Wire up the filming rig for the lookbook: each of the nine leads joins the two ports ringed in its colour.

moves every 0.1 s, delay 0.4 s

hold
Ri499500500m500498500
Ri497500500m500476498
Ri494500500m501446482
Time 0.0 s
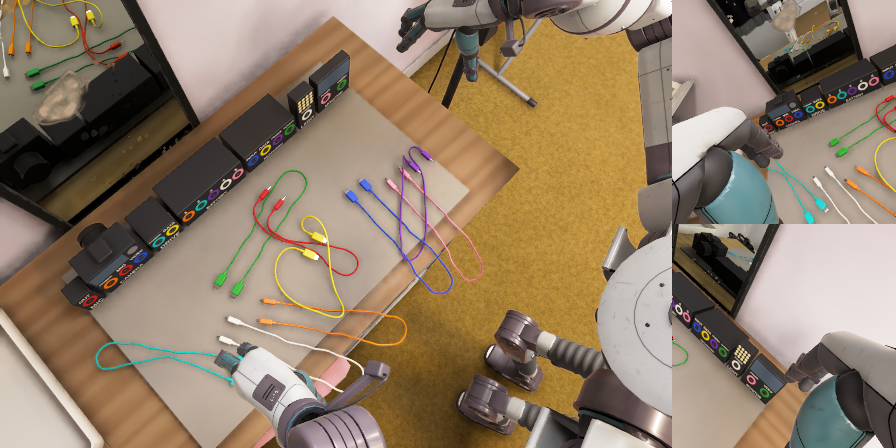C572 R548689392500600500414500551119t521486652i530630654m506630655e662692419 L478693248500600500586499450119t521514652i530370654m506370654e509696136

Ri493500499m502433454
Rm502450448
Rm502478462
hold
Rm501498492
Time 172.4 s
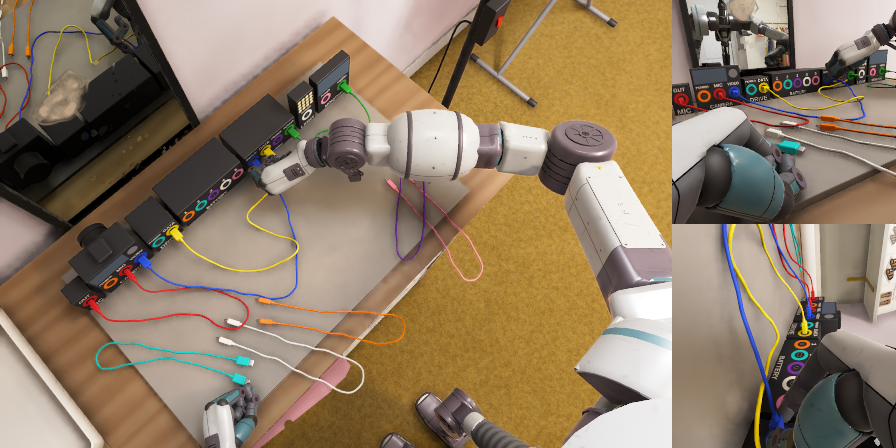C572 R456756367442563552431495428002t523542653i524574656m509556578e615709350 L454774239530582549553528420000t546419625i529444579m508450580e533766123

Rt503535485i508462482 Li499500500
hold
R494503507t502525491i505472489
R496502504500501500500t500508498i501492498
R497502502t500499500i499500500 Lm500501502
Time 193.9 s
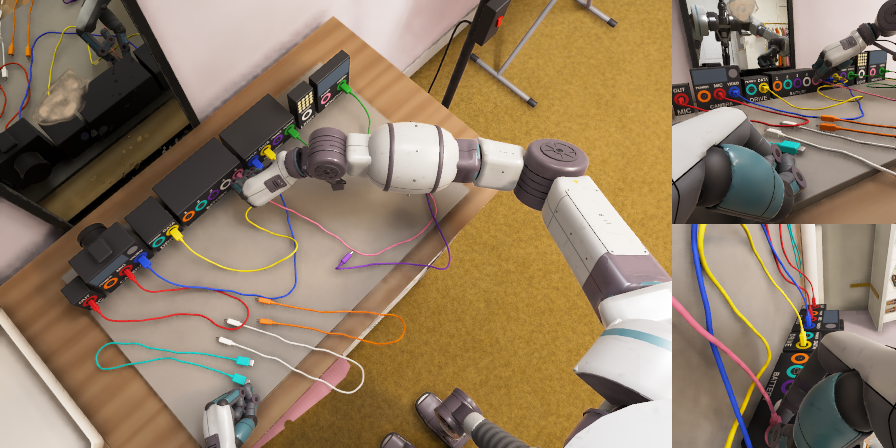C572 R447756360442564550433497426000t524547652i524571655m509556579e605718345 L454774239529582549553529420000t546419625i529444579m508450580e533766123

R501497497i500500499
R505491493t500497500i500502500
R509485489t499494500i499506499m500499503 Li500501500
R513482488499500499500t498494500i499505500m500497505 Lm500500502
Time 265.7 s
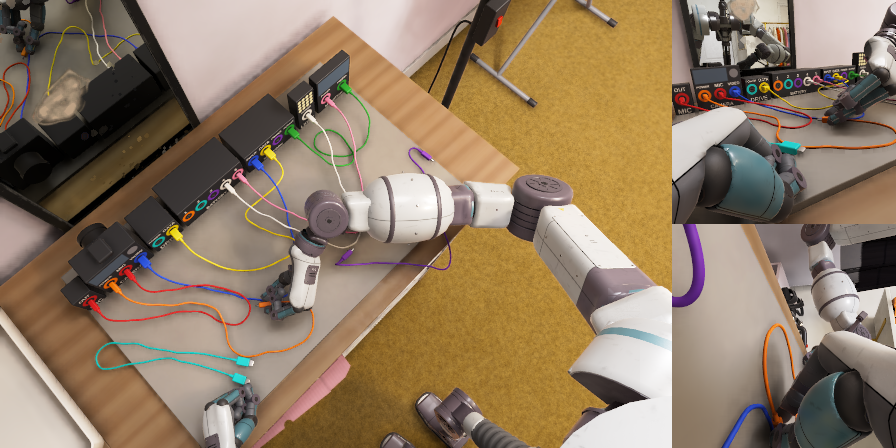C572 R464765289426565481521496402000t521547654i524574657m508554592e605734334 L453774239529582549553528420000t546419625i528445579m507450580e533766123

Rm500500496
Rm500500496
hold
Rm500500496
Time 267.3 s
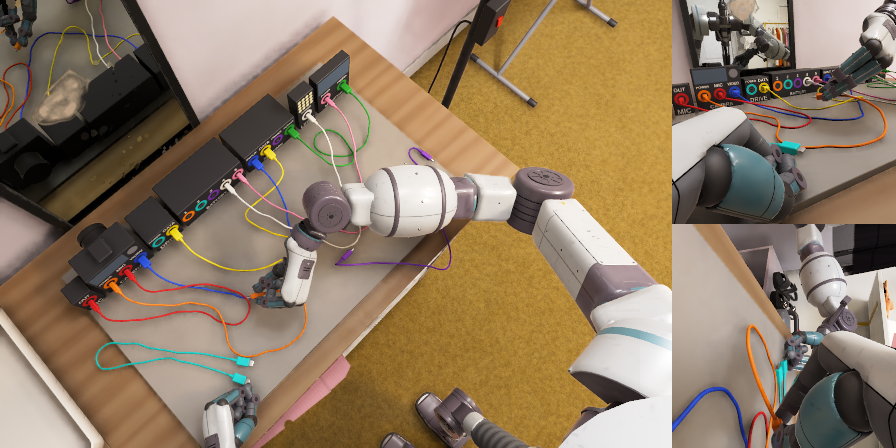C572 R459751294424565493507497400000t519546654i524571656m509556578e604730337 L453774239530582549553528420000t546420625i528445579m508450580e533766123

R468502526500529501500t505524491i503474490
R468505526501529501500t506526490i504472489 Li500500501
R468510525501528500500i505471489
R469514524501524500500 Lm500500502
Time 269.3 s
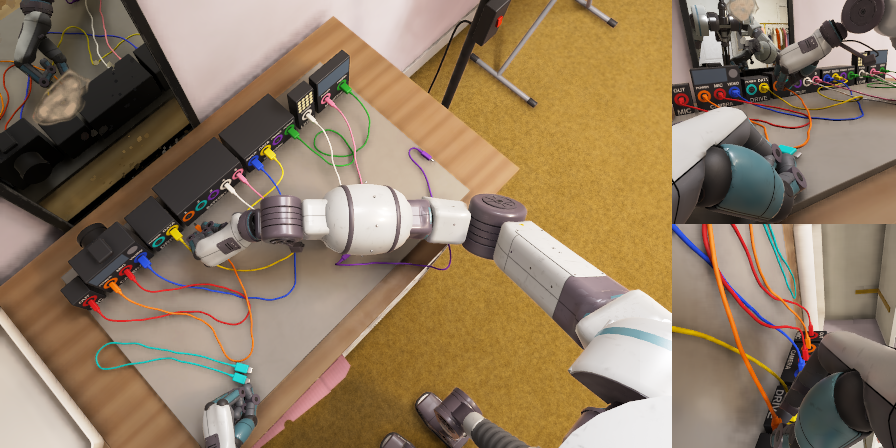C572 R426757327445565553429498429000t520547654i524572657m509556578e582739325 L453774239529582549553529420000t546419625i528444579m508450580e533766123

R493502505501501500500
R494502506
R494502505
R495501504 Lt497501501m500500502
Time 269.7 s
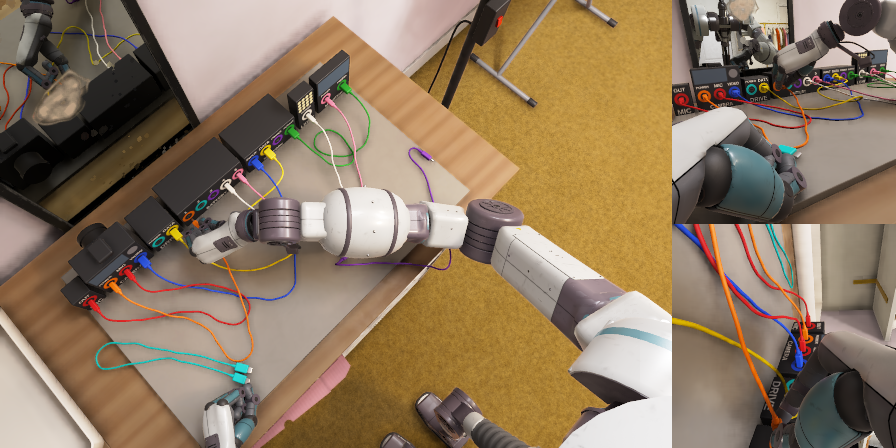C572 R424756330446563556426497433000t520547654i524572657m509556578e580741323 L453774239529582549553528420000t546419625i528444579m508450580e533766123

hold
Rt504518494i503482494
Rt504520493i504480493
Rt504523492i504478492
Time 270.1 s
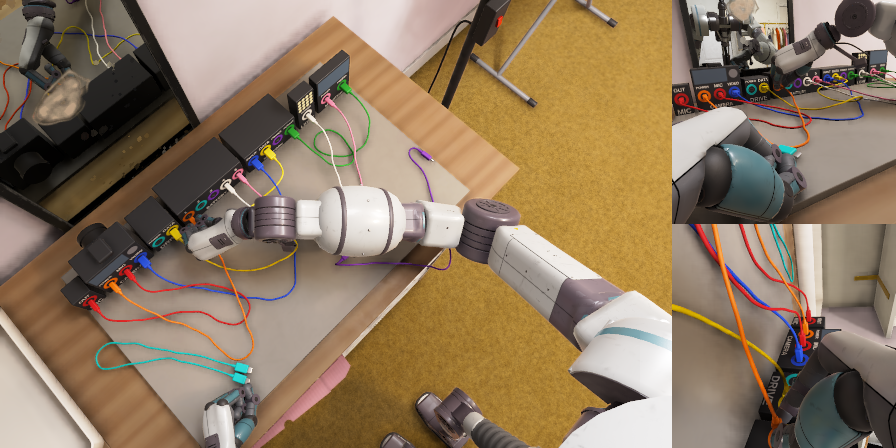C572 R422756331446562557426497433000t520547654i524572657m509556578e579740323 L453774239529582549553528420000t546419625i528444579m508450580e533766123

R497502503t505532487i505469487m500500501
R496503506t505529489i504472489
R494503508t505530488i504470488
R493503509t507533486i506466485
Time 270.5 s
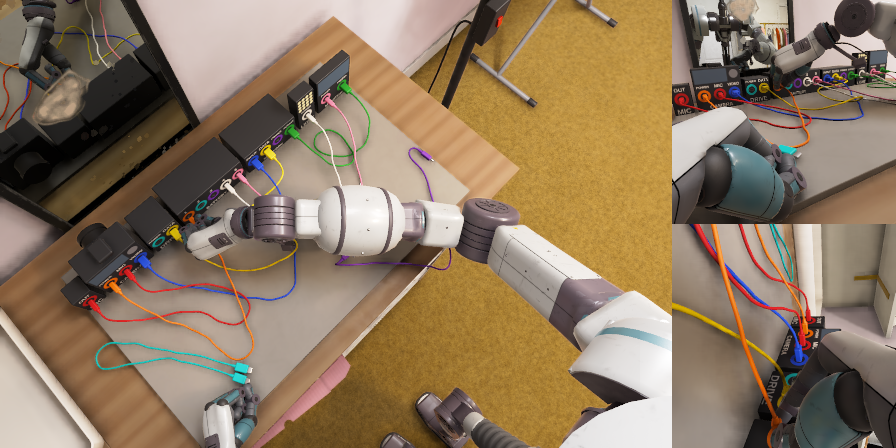C572 R422756332446562557426497433000t520547654i525571657m509556578e579740323 L453774239529582549553529420000t546419625i528444579m508450580e533766123

R493503508t508536484i508462483
Rt508539481i508459480m500500499
Rt507538482i508458479
Rt507538482 Lm500501503
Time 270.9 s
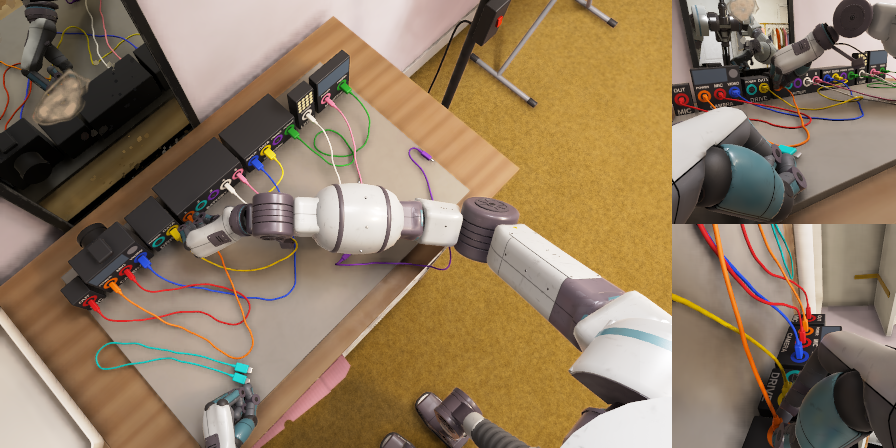C572 R421757333446563557426497433000t519548653i524572657m509556579e578739324 L454774239529582549553529420000t546419625i528444579m508450580e533766123

hold
R496503506t503520493i504478492
R498502503t500501500i500499500
R498502502t500499500i499500500
R498503501i499500500
R499500499t500499499i500499499
R503495496i500500499
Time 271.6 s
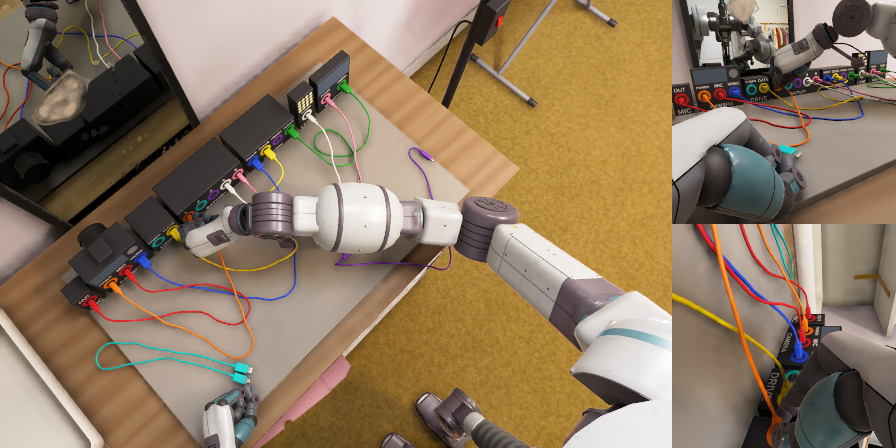C572 R421756333446563557426497433000t519548653i525572657m509556578e578739324 L453774239529582549553529420000t546419625i528444579m508450580e533766123

R507489493t501496500i500504499m500500501
R510485490t501492500i499506498m500500502
R513482487499501500500m500498509
R518479484499503499500t501495500i499503499m500499506 Lm500501502
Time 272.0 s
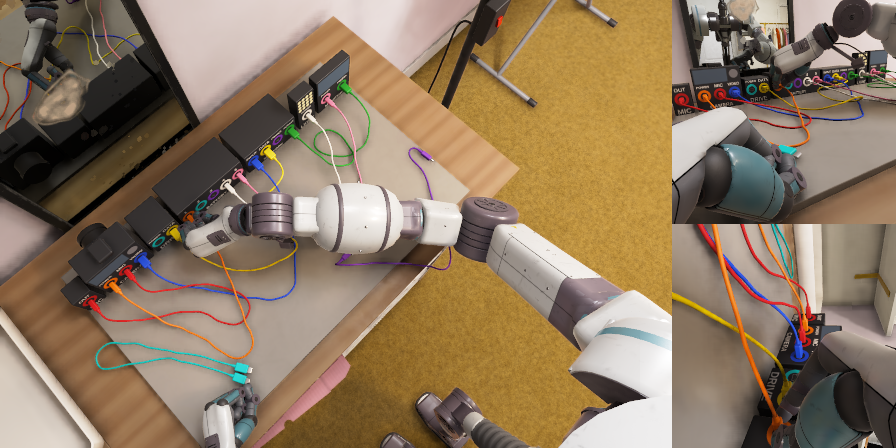C572 R421756333446562557426497433000t519546653i524574657m509556578e578739324 L453774239529582549553529420000t546419625i528444579m508450580e533766123

R526482485496508497500t501498500i499500500m500499509 Lt496501501
R535490489492516494500i500499500m500500506
R542497492489522493500m500500506
R545499493489525494500i500499500
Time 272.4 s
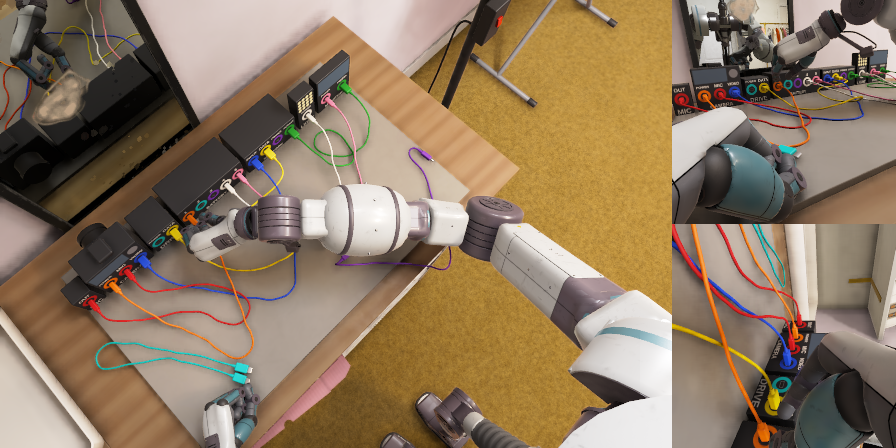C572 R427749328447563557425497434008t520539653i523579655m509555584e582741324 L453774239529582549553529420000t546419625i528444579m508450580e533766123

R547499493491527495500m500500502e509524472
R549500493493528496500
R550501493496529497500 Lt496500501i500501501
R550501492499529498500
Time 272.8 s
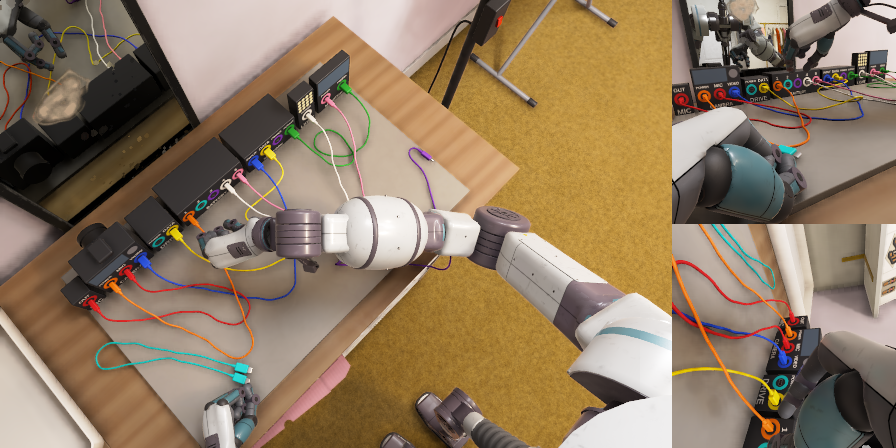C572 R444744323466573559411496454008t521538653i523579655m509554591e587748317 L453774239530582549553528420000t546420625i528444579m508450580e533766123

R550503492502529498500
R550506492504529498500
R547512492507528497500
R544520492510526495500
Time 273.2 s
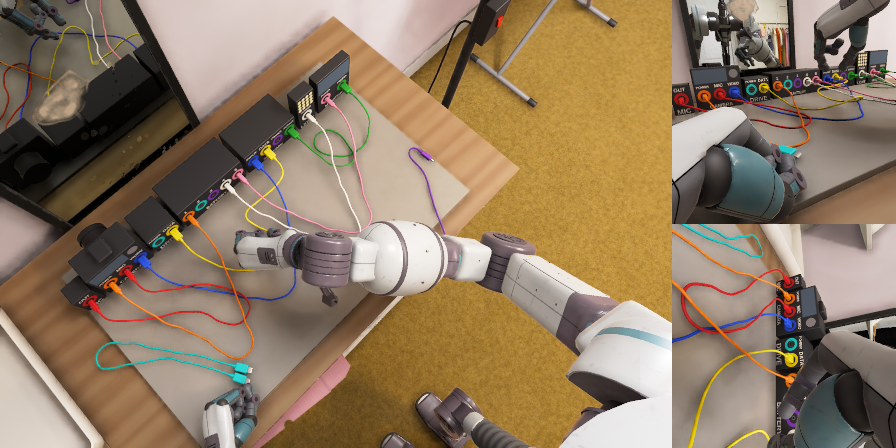C572 R467744320493580560400496493008t521538653i523579655m509554592e593757305 L453774239530582549553528420000t546420625i528445579m508450580e533766123

R538523493510523494500e511512476
R531522494509519495500e509516464 Lm500500503
R522518495507514496500e507516460
R515513496505509496500e504512468
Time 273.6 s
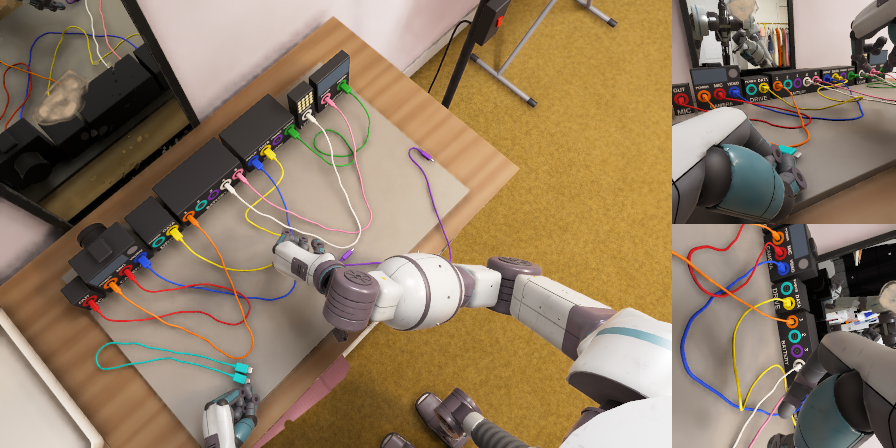C572 R490747317520575563406497533008t521538653i523578655m509554592e599764295 L453774239530582549553528420000t546420625i528445579m508450580e533766123

R508508499503506497500e502506482 Lt497500501
R502505500e500502492
hold
hold
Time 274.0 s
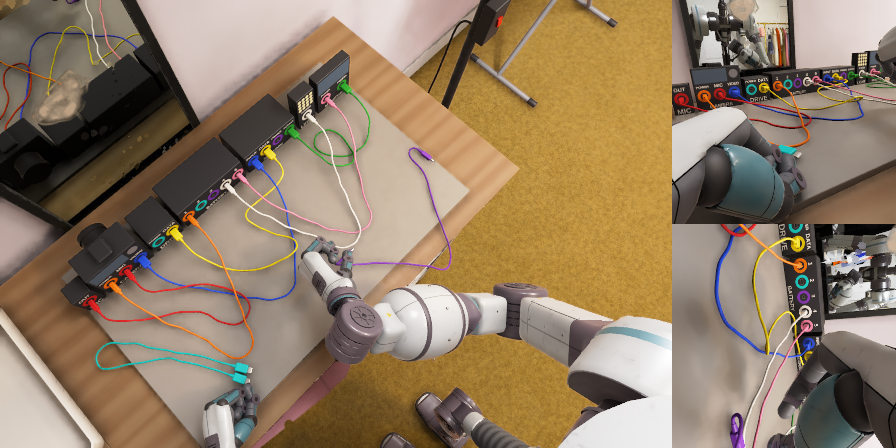C572 R503754314539567563416497555008t521538653i523578655m509554592e603770281 L453774239530582549553528420000t546419625i528445579m508450580e533766123

R501504503501499499500e505502496
R503508505e510504490
R503514504e511505483
R501518502e511504485
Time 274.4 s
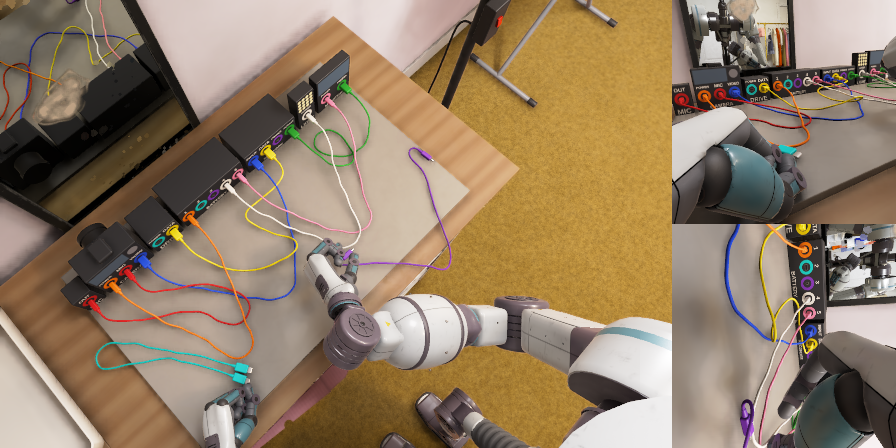C572 R505756314543565563418498558008t521538653i523578655m509554592e603770278 L453774239529582549553529420000t546419625i528445579m508450580e533766123

R498517499
R495514497
R494511497 Lm499500502
R496509498 Lt497501501
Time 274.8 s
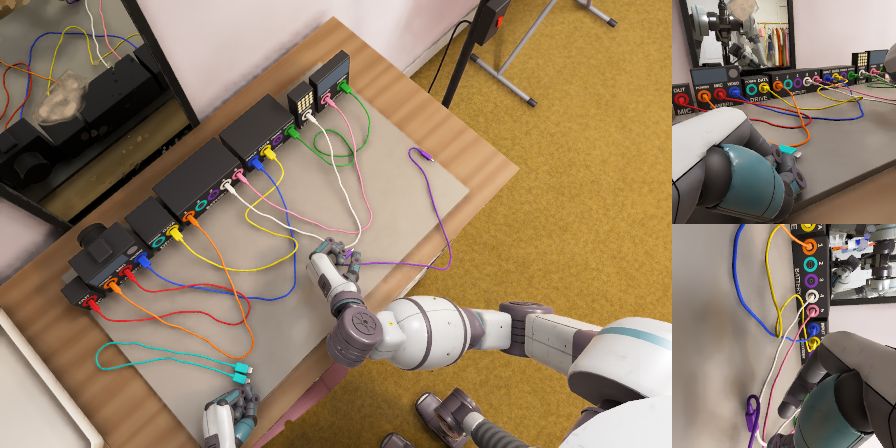C572 R507760316543564564418498557008t521538653i523578655m509554592e607772273 L453774239529582549553529420000t546419625i528445579m508450580e533766123

hold
R498502500
hold
Ri500501500
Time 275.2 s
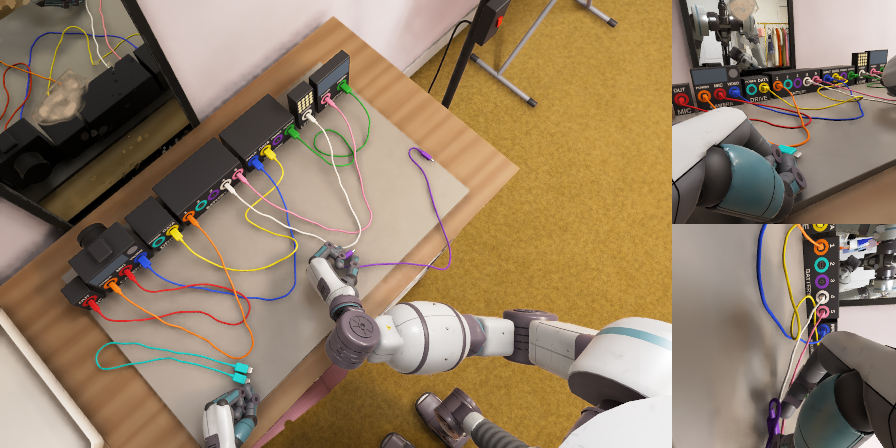C572 R505765315543564564418498557008t521538653i523578655m509554592e608772271 L453774239529582549553528420000t546419625i528445579m507450580e533766123

hold
Rt500501500i500498500 Li501500500
R498502500499501499500t501504500i501496500 Li501500500m500501503
R498502500499502499500i501495500 Li500500501
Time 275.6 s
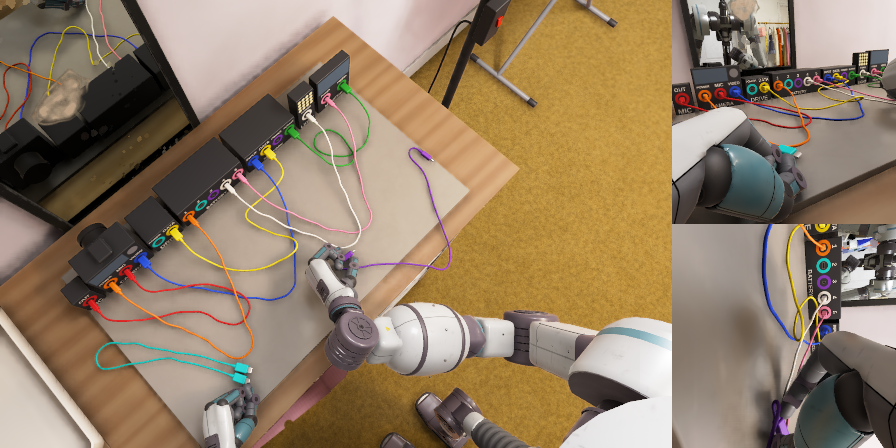C572 R505765314543564564418497557008t521538653i523578655m509554592e608772271 L453774239529582549553528420000t546419625i528445579m507450580e533766123

R498503500499503500500t501504500i501494500 Li499501501
R498503499499503500500t500504500i501493499
R499503499499502499500i501492499
R499503500t500504500i501491499 Li501500500
Rt500504500i501490499
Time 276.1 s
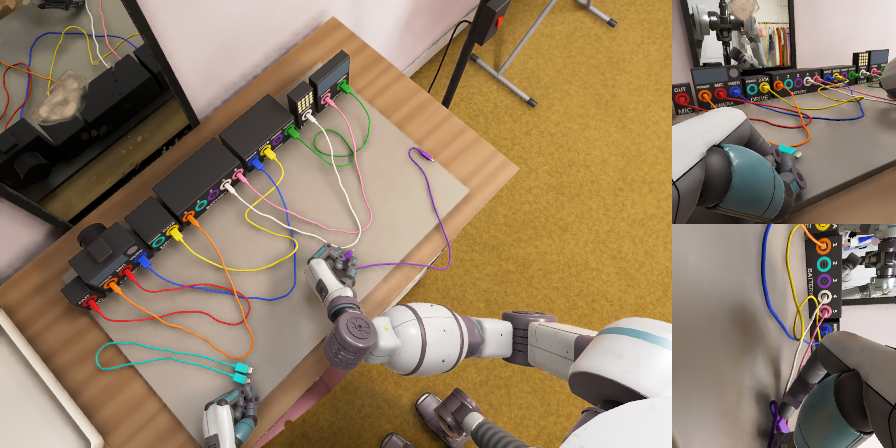C572 R505765314544564563419498559004t521541653i523577656m509554592e606772270 L453774239529582549553528420000t546419625i529444579m507450580e533766123

Rt500504500i502489499 Lm500501502
Rt500501500i501492498 Li500501501
Rt500506498i502486496m500500499
Rt501511497i503481495m500500496
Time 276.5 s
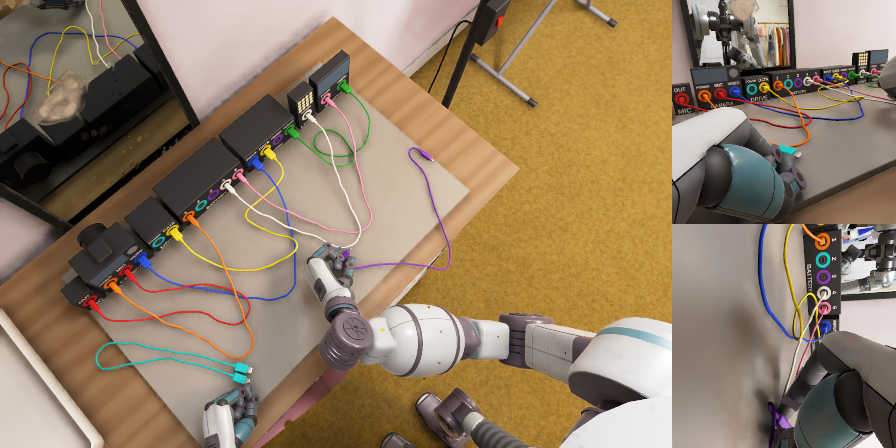C572 R505765314545564562421497561000t521545653i523576657m509554592e605773270 L453774239529582549553528420000t546419625i529444579m507450580e533766123

Rt501513496i503479494
R499499500499499499500m500500496
R498494501499497499500t502512496m500500496 Li500499500
R497488502499495500500t502511497i503483495m500500496
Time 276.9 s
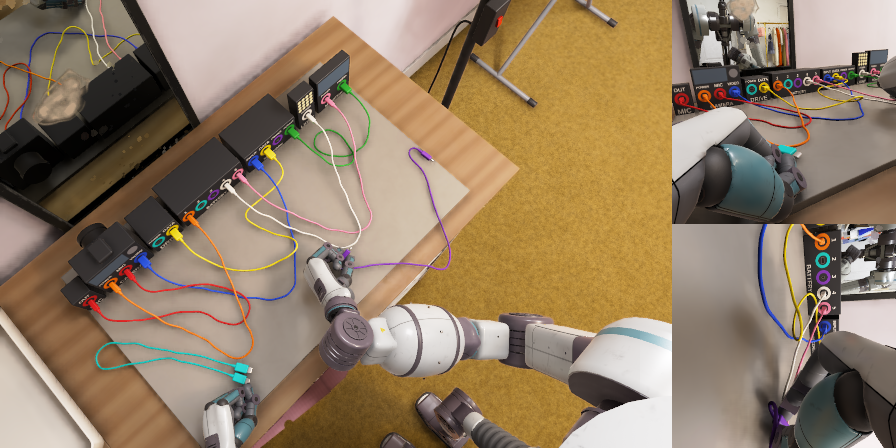C572 R505765314545564562421497561000t521547653i523574657m509554592e605773270 L453774239529582549553528420000t546420625i529445579m508450580e533766123

R496484503499494500500t502508498i502488496m500500496 Li500500501
R496486503500495499500t502507498i502489497m500500496 Li500501501m500500502
R496490502500496499500t502508498
R497495501500498500500m500501498
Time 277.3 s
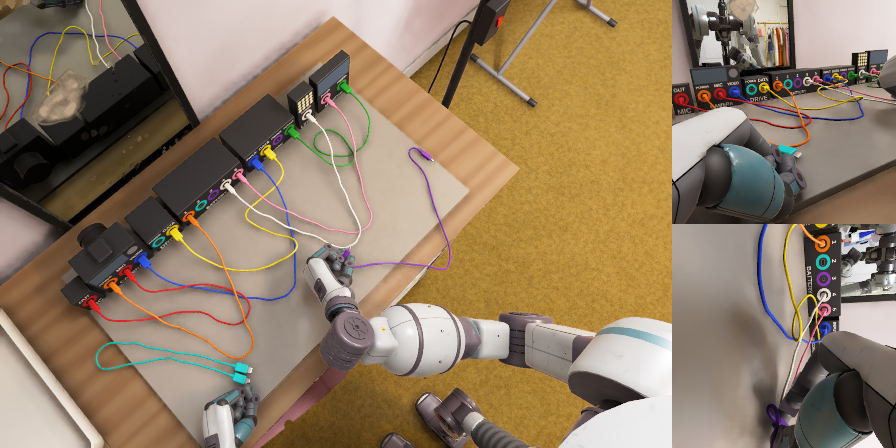C572 R505763314544564563419498558000t520545653i524571657m509554586e605772271 L453774239530582549553528420000t546420625i529444579m508450580e533766123

R499499500
R499501500
hold
R498500500t502510497i502488496
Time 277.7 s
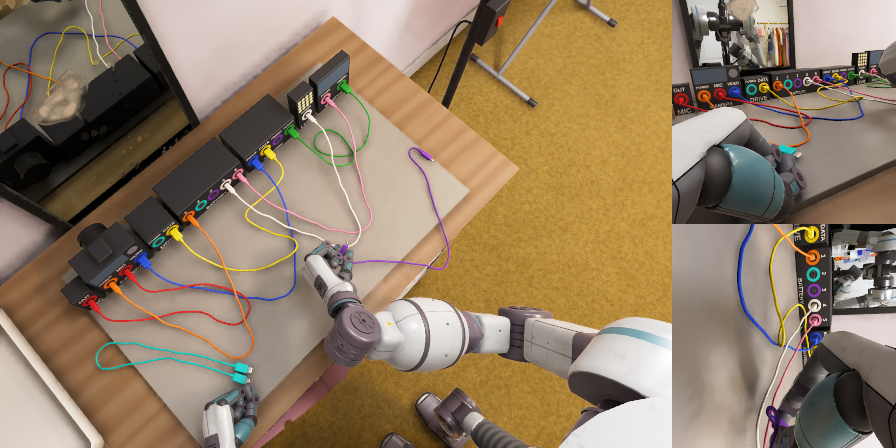C572 R503758315539565566415498552000t520544654i524571657m509554582e604772273 L453774239530582549553528420000t546419625i529444579m508450580e533766123

R496496501500498499500t502513496i502485495
R492489502501495499500t502514496i502484495m500500498
R486480504501491500500e493495517
R480473505501487500500e490492523
